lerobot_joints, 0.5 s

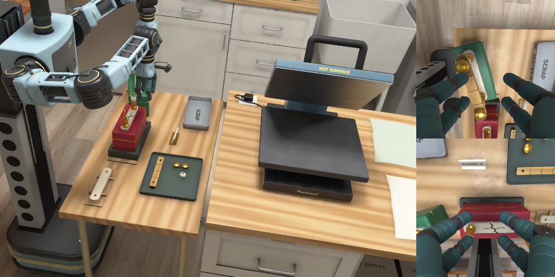R joints 103 20 -85 98 -77 97 -10, 418 -12 228, 1 0 -100, -1 -100 0, 33, tips 19 -25 131, 19 25 131, -19 25 131, -19 -25 131. L joints 111 74 -86 126 -70 106 55, 353 270 254, 0 0 -100, 100 0 0, 44, tips 19 30 131, 19 -30 131, -19 -30 131, -19 30 131. Torso joints 653. Base. Camera 736 -1334 1090, -4 79 -61, 99 12 9
{"right_j1.pos": 103.2, "right_j2.pos": 19.9, "right_j3.pos": -85.3, "right_j4.pos": 97.8, "right_j5.pos": -77.0, "right_j6.pos": 97.3, "right_j7.pos": -10.5, "right_grip.pos": 30, "right_thumb_x.pos": 19.0, "right_thumb_y.pos": -24.9, "right_thumb_z.pos": 131.0, "right_index_x.pos": 18.6, "right_index_y.pos": 24.7, "right_index_z.pos": 131.0, "right_middle_x.pos": -18.6, "right_middle_y.pos": 24.7, "right_middle_z.pos": 130.7, "right_ring_x.pos": -18.6, "right_ring_y.pos": -25.0, "right_ring_z.pos": 130.8, "left_j1.pos": 111.5, "left_j2.pos": 74.2, "left_j3.pos": -85.6, "left_j4.pos": 126.5, "left_j5.pos": -69.8, "left_j6.pos": 106.2, "left_j7.pos": 55.4, "left_grip.pos": 39, "left_thumb_x.pos": 18.6, "left_thumb_y.pos": 30.1, "left_thumb_z.pos": 131.0, "left_index_x.pos": 18.6, "left_index_y.pos": -29.8, "left_index_z.pos": 131.4, "left_middle_x.pos": -18.6, "left_middle_y.pos": -29.8, "left_middle_z.pos": 131.4, "left_ring_x.pos": -18.6, "left_ring_y.pos": 30.1, "left_ring_z.pos": 131.4, "t1.pos": 653.0, "forward.pos": 0.0, "left.pos": 0.0, "turn_left.pos": 0.0}

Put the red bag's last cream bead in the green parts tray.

{"right_j1.pos": 103.4, "right_j2.pos": 14.9, "right_j3.pos": -84.1, "right_j4.pos": 107.7, "right_j5.pos": -74.7, "right_j6.pos": 94.6, "right_j7.pos": 4.9, "right_grip.pos": 29, "right_thumb_x.pos": 19.0, "right_thumb_y.pos": -24.8, "right_thumb_z.pos": 130.9, "right_index_x.pos": 18.6, "right_index_y.pos": 25.3, "right_index_z.pos": 131.0, "right_middle_x.pos": -18.6, "right_middle_y.pos": 24.7, "right_middle_z.pos": 131.7, "right_ring_x.pos": -18.6, "right_ring_y.pos": -24.0, "right_ring_z.pos": 130.8, "left_j1.pos": 111.4, "left_j2.pos": 74.1, "left_j3.pos": -85.6, "left_j4.pos": 126.4, "left_j5.pos": -69.8, "left_j6.pos": 106.2, "left_j7.pos": 55.4, "left_grip.pos": 39, "left_thumb_x.pos": 18.6, "left_thumb_y.pos": 30.5, "left_thumb_z.pos": 131.5, "left_index_x.pos": 18.6, "left_index_y.pos": -29.7, "left_index_z.pos": 131.4, "left_middle_x.pos": -18.6, "left_middle_y.pos": -29.7, "left_middle_z.pos": 131.4, "left_ring_x.pos": -18.6, "left_ring_y.pos": 31.0, "left_ring_z.pos": 131.5, "t1.pos": 652.9, "forward.pos": -0.1, "left.pos": 0.0, "turn_left.pos": 0.0}
